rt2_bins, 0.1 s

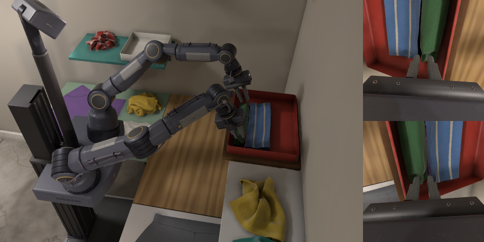R 702 13 1186, 41 8 -91, 91 -5 41, 17. L 714 237 1186, 41 -13 -90, -91 5 -42, 17. Base. Camera 647 -918 2154, -13 70 -70, 99 16 -2

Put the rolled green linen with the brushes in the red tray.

0 128 128 132 128 126 128 215 128 128 132 127 127 128 215 128 128 128
